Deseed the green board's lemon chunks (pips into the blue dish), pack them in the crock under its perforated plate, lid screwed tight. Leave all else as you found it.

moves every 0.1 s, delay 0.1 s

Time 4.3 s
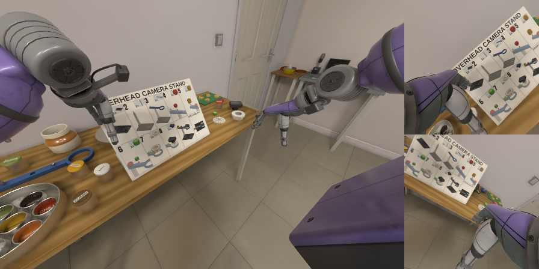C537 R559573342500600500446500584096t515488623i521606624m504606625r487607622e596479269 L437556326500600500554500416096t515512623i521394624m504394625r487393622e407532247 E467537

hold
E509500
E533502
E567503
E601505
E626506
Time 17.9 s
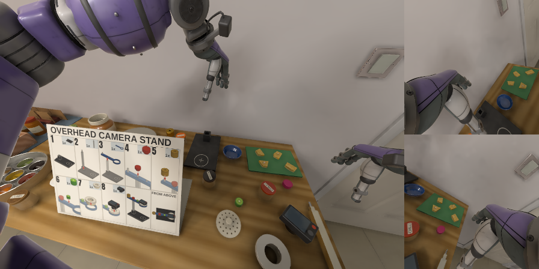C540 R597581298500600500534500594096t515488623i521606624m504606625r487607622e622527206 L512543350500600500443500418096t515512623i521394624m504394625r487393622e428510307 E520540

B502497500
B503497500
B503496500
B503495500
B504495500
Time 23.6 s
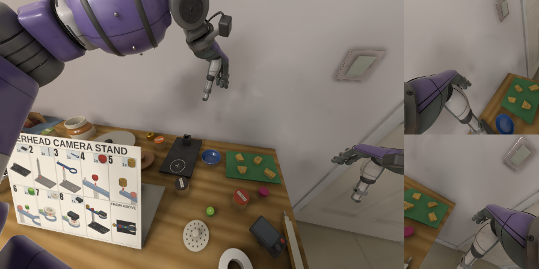C540 R597581298500600500534500594096t515488623i521606624m504602625r487605622e622527206 L512543350500600500443500418096t515512623i521394624m504394625r487393622e428510307 E520540

Ri495500500m502444462r502436467
Ri496500500m502457456r503447447
Rm502480467r502475456
Rr501495477
Rm500498493r500499493
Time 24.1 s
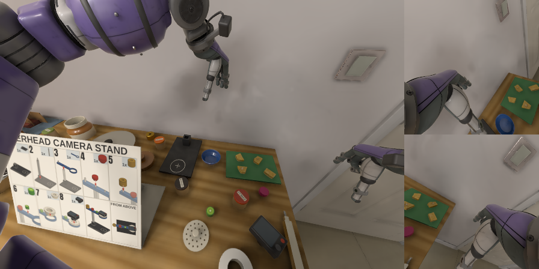C540 R597581298500600500534500594072t515488623i515605624m506544579r490540572e622527206 L512543350500600500443500418096t515512623i521394624m504394625r487393622e428510307 E520540

Ri500497501m500500495r500500494
R497503504t500506501i500489501r500501496
R492507511t500511502i500484500
R486512521500501500500t500512501i500486496
R480517530t500511500i500488489
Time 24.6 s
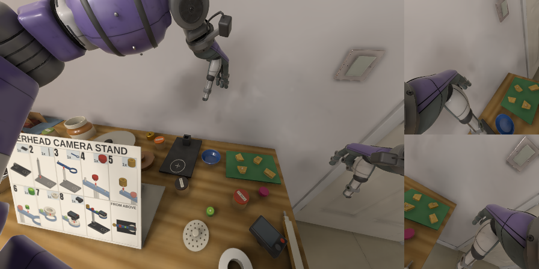C540 R594584303500600500534500594054t515497625i516589624m506544574r490540566e622526213 L512543350500600500443500418096t515512623i521394624m504394625r487393622e428510307 E520540

R475521537500501500500t500510494i501488484
R473522538500502500500t500511487i501489487e486502552
R472523540t501512483i501490493e482502552
R472523540t501510487i501491498
R472523540501501500500t501511493i501489500
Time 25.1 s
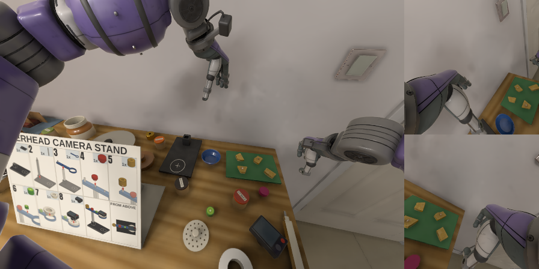C540 R580595323500600500536500593028t516515609i517572608m506544574r490540566e614528240 L512543350500600500443500418096t515512623i521394624m504394625r487393622e428510307 E520540

R473524538500502500500t500510498i501488500
R474523538t501511499i501489500
R476521536501501499500t501509499i501494499e471513535
R479518530501501499500i501497499e473511529
R485513523501501500500t500507500i500499500e478509522
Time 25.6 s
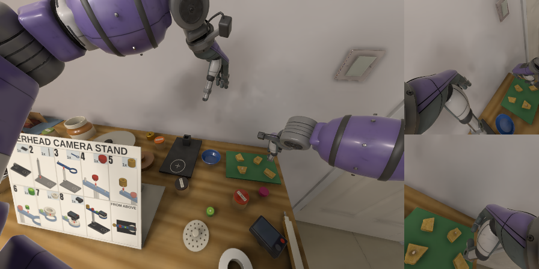C540 R567607342500600499539500592007t518530606i518559608m506543574r490540566e599535260 L512543350500600500443500418096t515512623i521394624m504394625r487393622e428510307 E520540

R492507513t500502500i500499500
Rt500502498i501492497m500500499r500500498
Rt500499500i500499500m500500501r501500500
Rt500502499i500498499r501500500
Rt501509497i501495497m500500498r500500499
